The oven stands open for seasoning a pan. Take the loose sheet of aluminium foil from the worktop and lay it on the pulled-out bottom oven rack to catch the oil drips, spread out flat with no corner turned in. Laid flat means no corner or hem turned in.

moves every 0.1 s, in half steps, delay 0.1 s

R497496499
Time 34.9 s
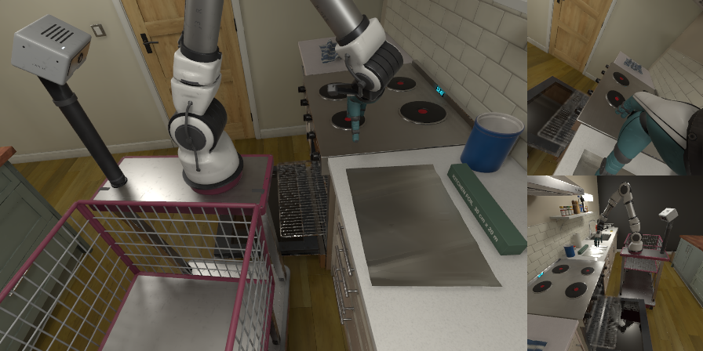C543 R545613413500600500514500599096t515488623i521606624m504606625r487607622e481492395

hold
R497496497499498498500
R496492495497498497500
R494488496493496498500
R492486495490492497500
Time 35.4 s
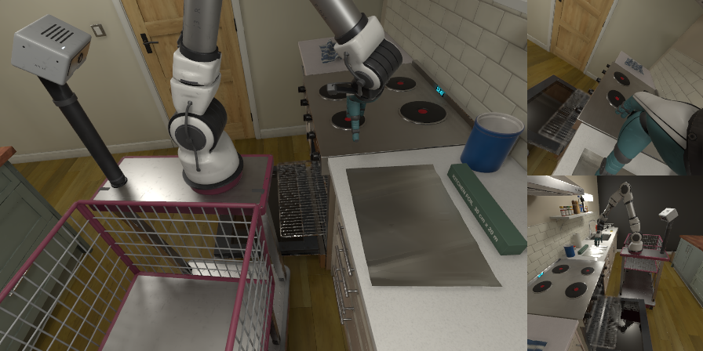C543 R544612413501600497512503599096t515488623i521606624m504606625r487607622e479491396

R491482493490490495500e480492516
R488478492487490494500e474490521
R488474490486490492500e466490517
R487470488485488493500e461490515
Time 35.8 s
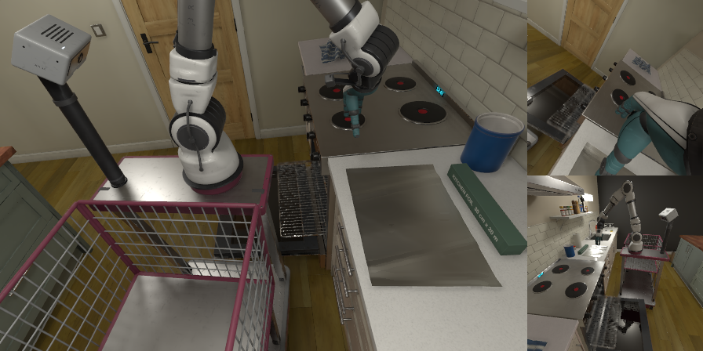C543 R542608411506599488505511599096t515488623i521606624m504606625r487607622e473489399

R486464486482486492500e456490512
R487460483481484490500e448488511
R487458481481484488500e446490505
R489454481480484486500
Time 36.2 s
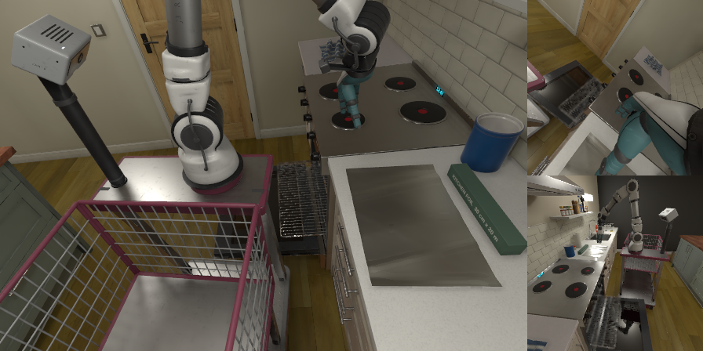C543 R540600407515596476495525597096t515488623i521606624m504606625r487607622e462487401

R487450477479484484500
R488446474481484484500
R488446473483484483500e435496475
R489446470483484483500e434500461
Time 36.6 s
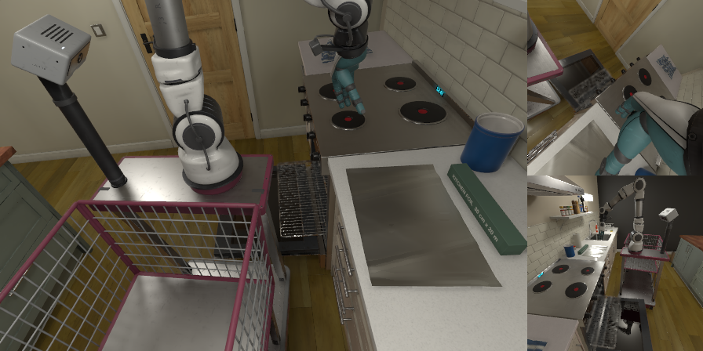C543 R539590402530589465488539591096t515488623i521606624m504606625r487607622e448485399

R490448467482484481500e436504449
R493452464485484482500e443508444
R495456463489484481500e450512435
R499462462491486482500e458516426
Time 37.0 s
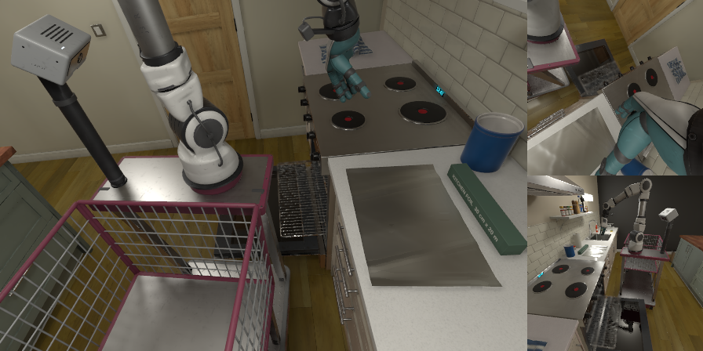C543 R538579394546580461483551584096t515488623i521606624m504606625r487607622e435487386

R502468459492484484500e467520418
R505478456493482486500e478524412
R505490451491480488500e486530405
R506504447493476492500e498536403
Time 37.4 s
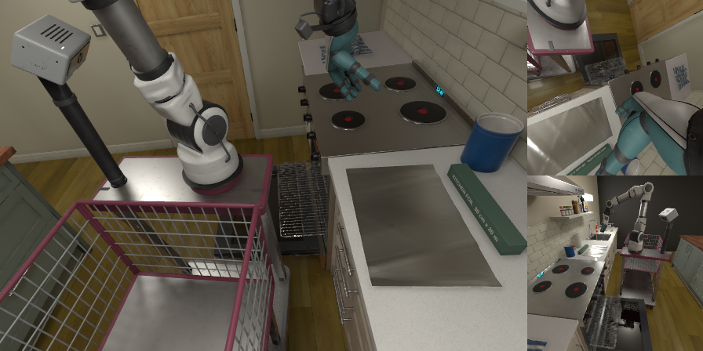C543 R540575385559572463478558578096t515488623i521606624m504606625r487607622e429492367

R508520441492472496500e509542398
R507538438491468499500e521548396
R507556440491464503500e531554399
R507570444492462507500e543558405
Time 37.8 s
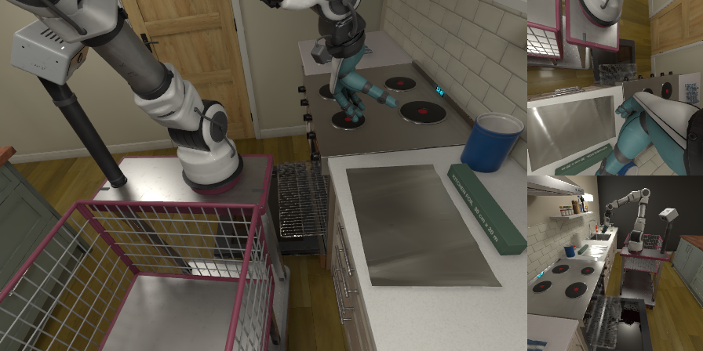C543 R543583373567569475461563567096t515488623i521606624m504606625r487607622e433503344

R506582453492460512500e553560412
R503592463492460514500e561560422
R504600471492460514500e566562431
R501602480493460515500e569562440
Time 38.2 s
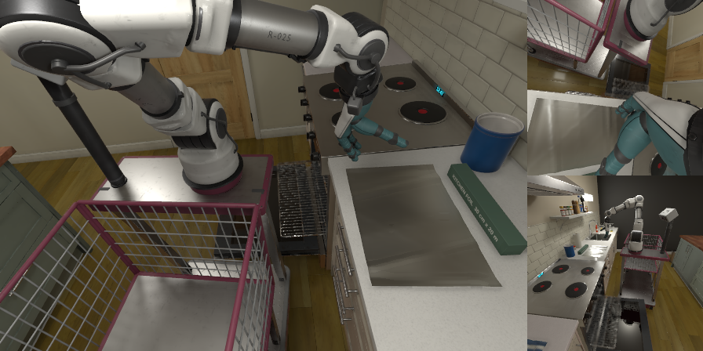C543 R544604365566575491437561548096t515488623i521606624m504606625r487607622e446516326

R498598488493462515500e571560450
R496596495495462515500
R494588500495466515500
R491582503495468515500
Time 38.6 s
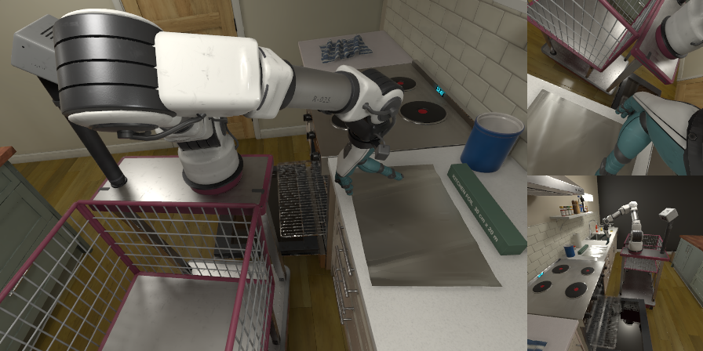C543 R544625364558582506420555525096t515488623i521606624m504606625r487607622e460529317

R489574504496472512500
R487564505498476511500
R488552507497480510500
R491540505498484507500
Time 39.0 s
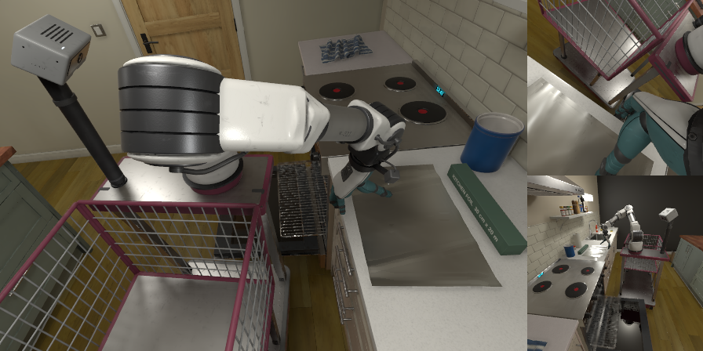C543 R541641366548586514413548507096t515488623i521606624m504606625r487607622e471537314

R493530503500486504500
R494516500499492503500
R496506500
hold
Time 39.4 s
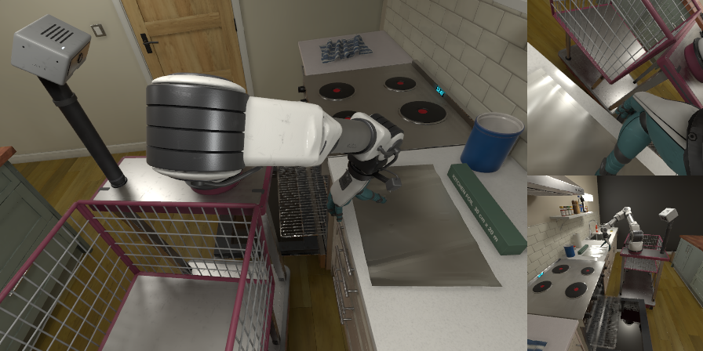C543 R540645367545588517411546501096t515488623i521606624m504606625r487607622e474540313

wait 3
R497496499
R496494500
hold
hold
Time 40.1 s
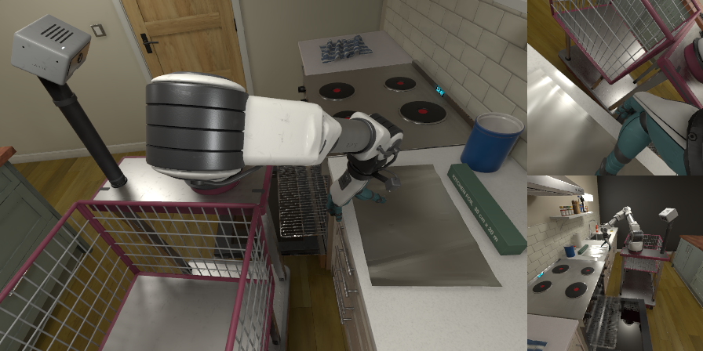C543 R540645367545588517411546501096t515488623i521606624m504606625r487607622e474540313

R499500498
R497508499
R496520500501500502500
R493536503
R493548503
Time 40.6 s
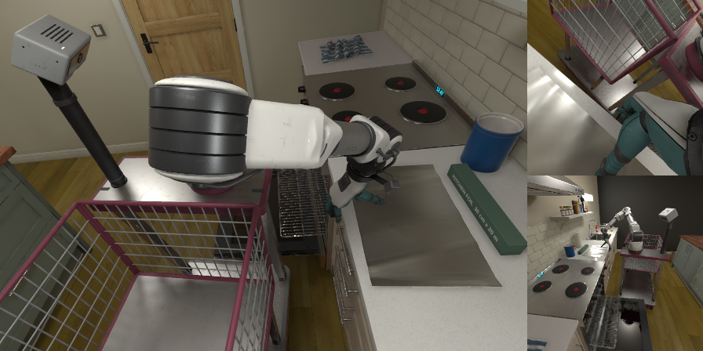C543 R540649367545588517411545501096t515488623i521606624m504606625r487607622e476543312

R492542501
R492528501
R494512500
hold
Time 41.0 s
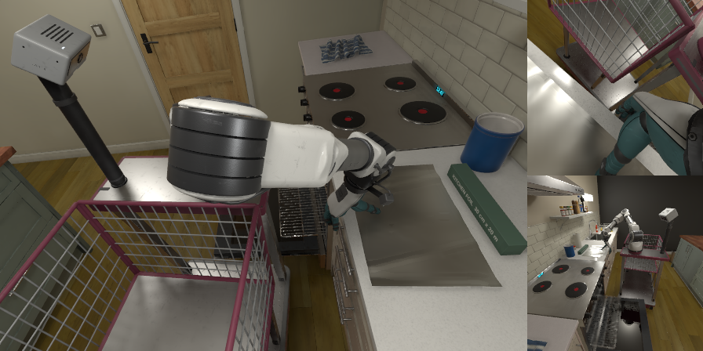C543 R538657368544588517411545501096t515488623i521606624m504606625r487607622e479547311

hold
R500498500
R500502500
R497506499
R497508499
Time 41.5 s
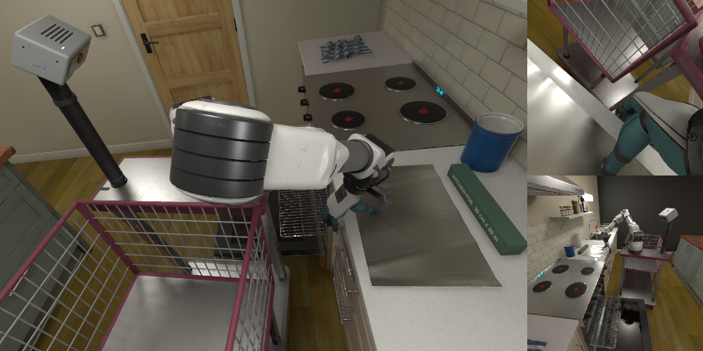C543 R538658368544588517411545501096t515488623i521606624m504606625r487607622e479548311

R497510499
R499510498
R499508498
R497508499
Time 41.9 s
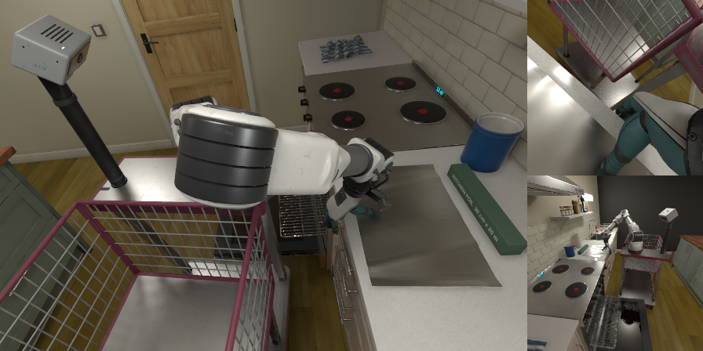C543 R538660368544588517411545501096t515488623i521606624m504606625r487607622e480549310

R497508499
R499496498
Rt501504502
hold
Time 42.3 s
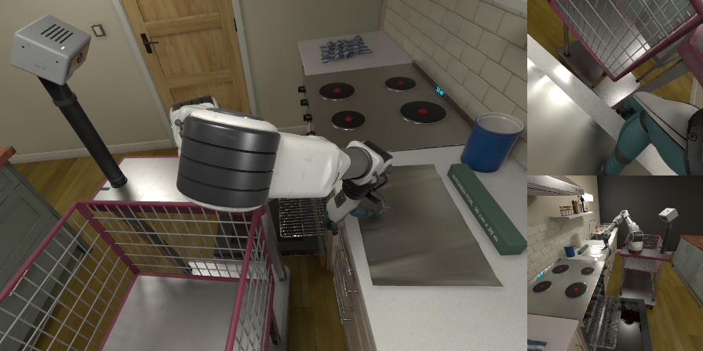C543 R538661368545588517411545501096t515486622i521606624m504606625r487607622e480549310

hold
hold
Rt501502501
R496498500
R491500499
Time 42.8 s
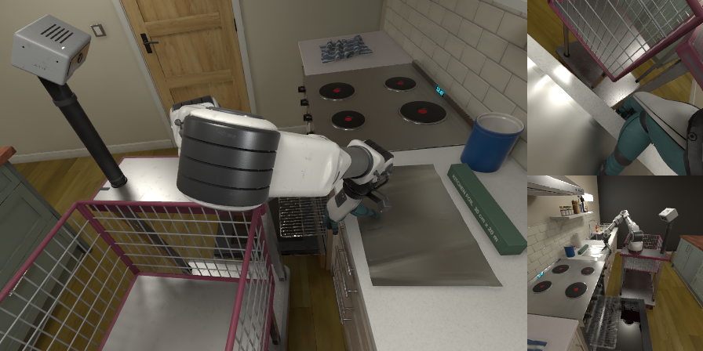C543 R538661368545588517411545501096t515487623i521606624m504606625r487607622e480549310

R487500499t501503501
R478500499
R472500500t501505502
R463498499
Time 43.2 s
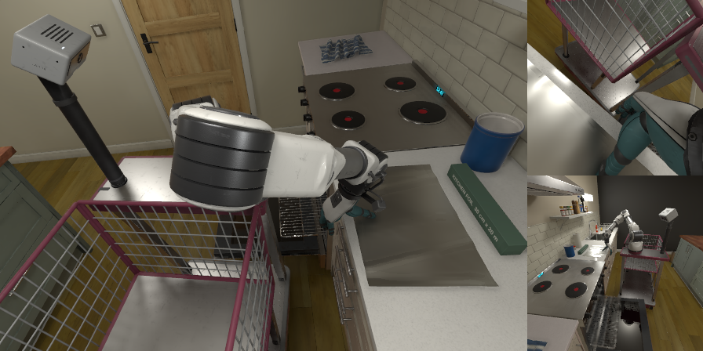C543 R534661368545588517411545501096t515485622i521606624m504606625r487607622e478548310

R459498498
R457500499t501506502
R458500501
R461500499
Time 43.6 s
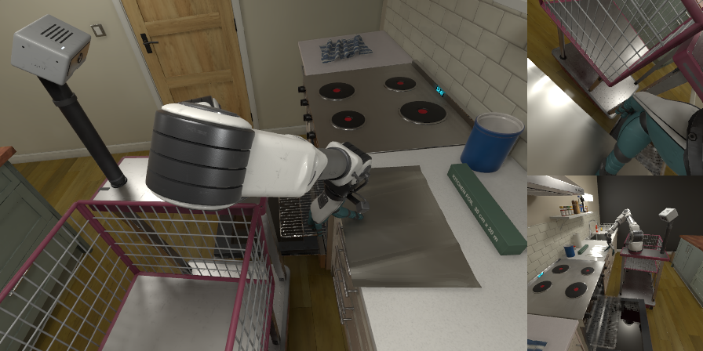C543 R526661368545588517411546501096t515486622i521606624m504606625r487607622e472546309

R468500499t501506502
R477500500t501507502
R485500499
R493500498
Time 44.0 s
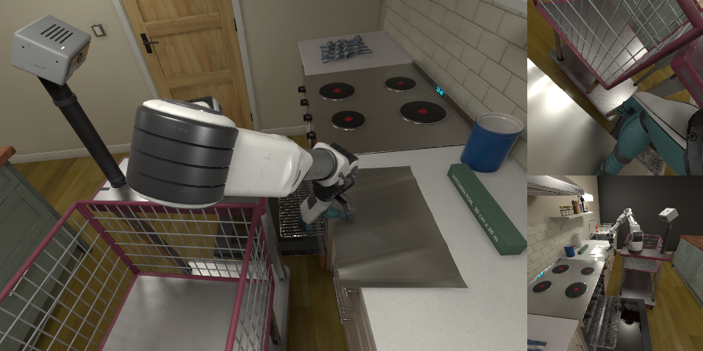C543 R521661368545588517411546501096t515487623i521606624m504606625r487607622e469545309

Rt501507502
hold
Rt501507502
R497500499t501508502m500499500r500499500
R497498499500500500500
R498494501501500497500t501510503i500498501m500498500r500498500
R498492501500500496500t501510503m500498500
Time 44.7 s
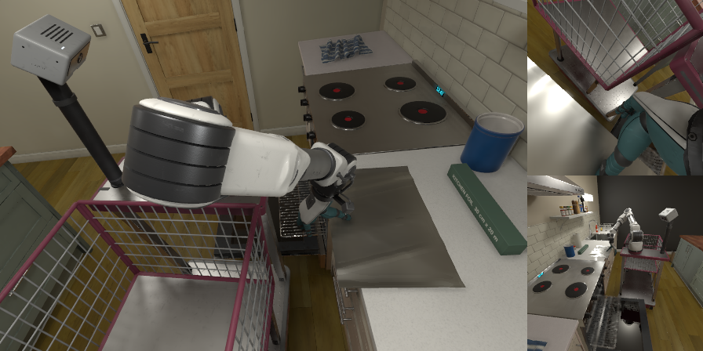C543 R521660368546587517412547501096t515490624i521605624m504605625r488605622e468544309

R498488501500500494500t500506502i500496501m500496500r500496500
R500488500499500492500t500506501i500499500m500499500r500495500
R504490499501500491500t500508501i500497501m500498500
R504492499502498493500t500510501i500496501m500498500
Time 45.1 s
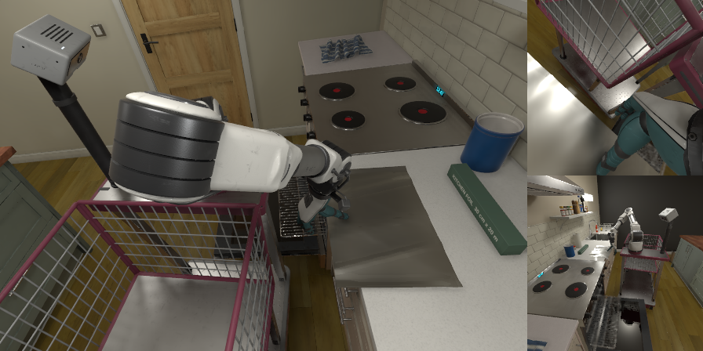C543 R521659368551584517414552501089t515499626i521602625m504603625r488600622e465543309

R504494499500500494500t500498499i500494500m500495500r500496500
R504494499500500494500i500497500m500495500
R504494500500500494500t500494498i500498499m500495500r500495500
R504494500499500492500t500500499i500497500m500495500r500496500
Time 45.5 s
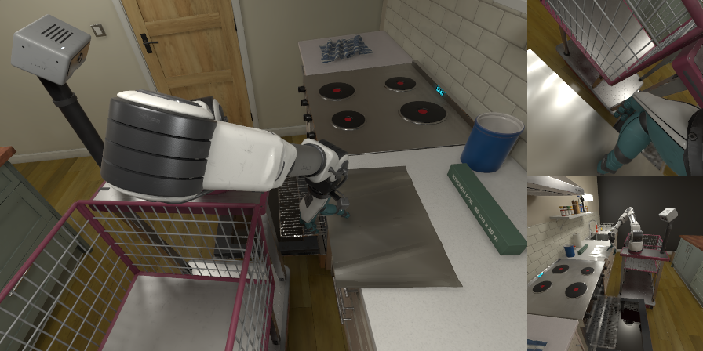C543 R523658368555582517417555501084t515498625i521596626m504597625r488596622e464542309

R504494499499500492500t500503499m500495500r500495500
R504494499502500493500t500503500i500496500m500495500r500496500
R504494499502500493500t500505500m500495500r500495500
R504494499500500494500t500505500i500497500m500495500
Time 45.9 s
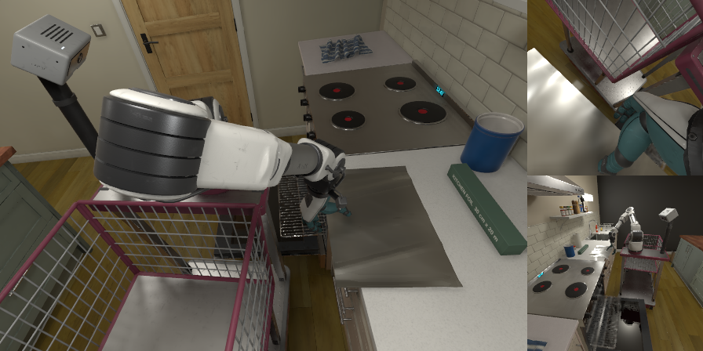C543 R524657368559579517420560501074t515502625i521591626m504590625r488590622e462541309

R502494499500500494500i500496500m500495500r500495500
R504494499500500494500t500504500i500496500m500496500
R504496499500500494500t500505500i500496500m500495500r500495500
R506496500500500494500i500496500m500496500
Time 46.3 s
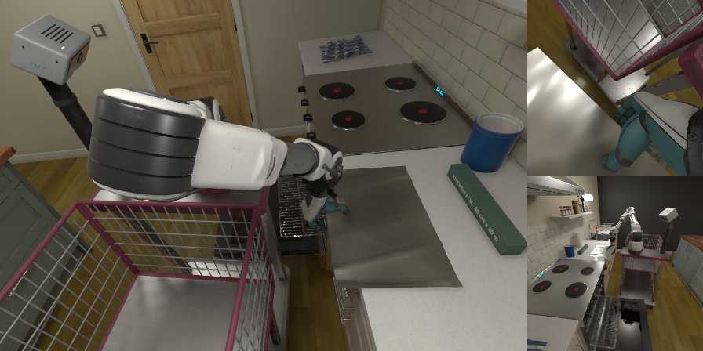C543 R525656368563576517423563501063t515508624i521587626m504584625r488585622e461541309

R506496500500500496500t500504500i500496500m500495500r500495500
R504496499500500496500t500504500i500496500m500496500
R504498499500500496500t500504500i500496500m500495500r500495500
R506500498500500496500t500504500i500495500m500496500
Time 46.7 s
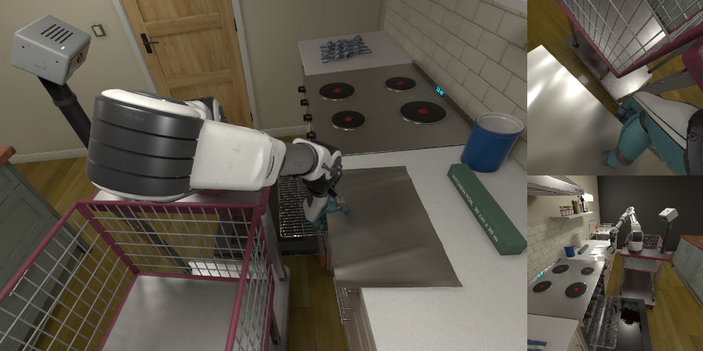C543 R527656368565574517425566501053t515513624i521582626m504579625r488579622e461541309

R506500500500500496500t500504500i500495500m500495500r500495500
R506498500t500504500i500495500r500496500
R506498498499500498500t500504500i500494500m500495500r500495500
R504498499499500496500t500504500i500494500r500496500
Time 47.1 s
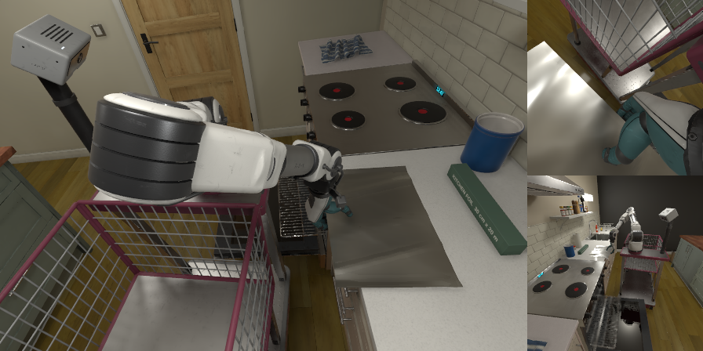C543 R529656368567573517426567501042t515517624i521575626m504573625r488574622e461542309

R504494499t500504500i500494500m500495500r500495500
R502488499501500497500t500504500i500495500
R499482498t500504500i500494500m500495500r500495500
R496476500t500505500
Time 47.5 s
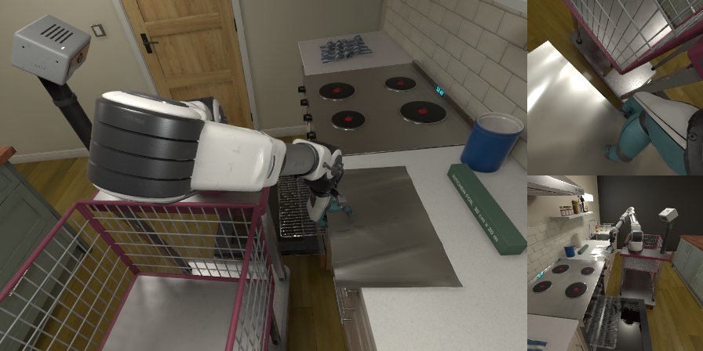C543 R530654368568571517428569501031t515522624i521568626m504568625r488568622e460541309

R496474500t500505500i500495500m500495500r500495500
R497478497t500505500
R499484496t499505500i500495500m500495500r500495500
R500488500499500498500t499505500
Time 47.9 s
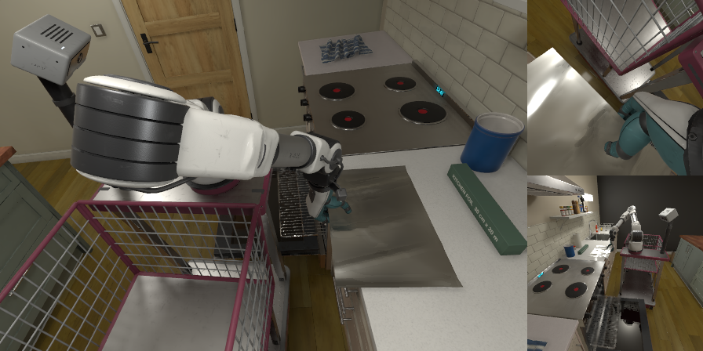C543 R529650368568571517427569501019t515528625i521562626m504562625r488563622e458537311

R500490500t500505500i500495500m500495500r500495500
R499492498t500505500
R501492497501500497500t500505500i500493500m500495500r500495500
Rt500505500i500493500m500495500r500495500
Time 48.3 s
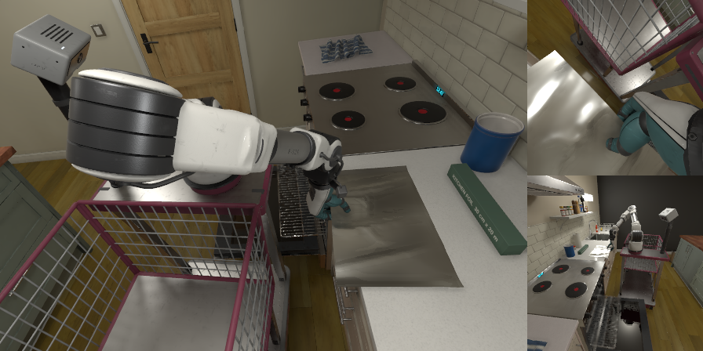C543 R530649368569571517428570501008t515534625i521557626m504557625r488557622e457537311

R499494498t500505500i500493499m500495500r500495500
Rt500505500i500492498m500495500r500495500
Rt500505500m500495500r500495500
Rt500507500i500496499m500495500r500495500
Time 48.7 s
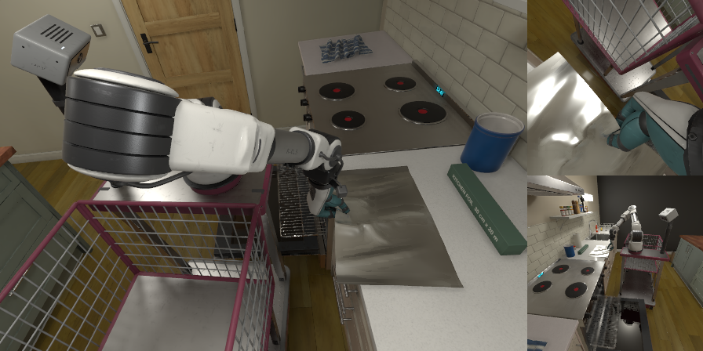C543 R530648368569570517429570501000t515538625i521550626m504551626r488551622e456536311

Rt500508499m500496499
Rt501506498m500498499
Rt501511496i499494498m500497498
Rt502515495i499491497m500495498
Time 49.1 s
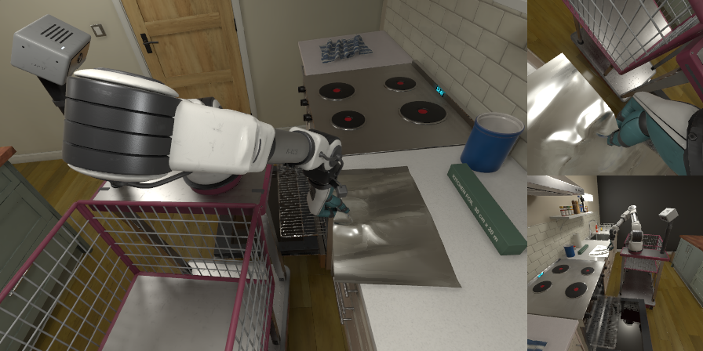C543 R530648368569570517429570501000t514539626i521549625m504549626r488548622e456536311

Rt502516494
Ri499491497m500495498
hold
Rt502515495
